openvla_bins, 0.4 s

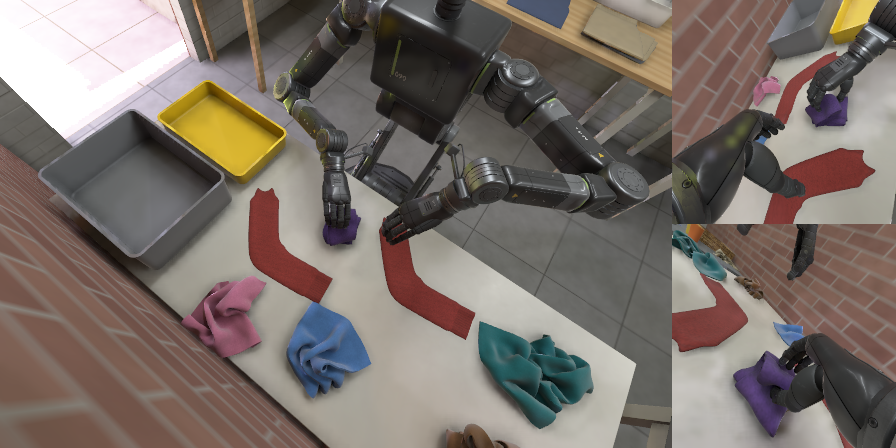R 17 -15 946, 0 80 59, 14 59 -80, 38, tips 15 21 124, 21 74 125, 4 74 125, -12 74 122, -28 76 109. L 172 3 798, -7 42 90, 97 -18 16, 89, tips 15 5 124, 21 -99 125, 3 -99 125, -12 -99 122, -27 -99 105. Base. Camera 892, 7 -42 -90

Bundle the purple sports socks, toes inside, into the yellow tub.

128 122 126 151 126 131 138 128 124 128 128 132 128 128 132 128 128 132 128 128 132 128 128 128 128 128 128 128 237 128 128 128 128 128 128 128 128 128 128 128 128 128 128 128 128 128 128
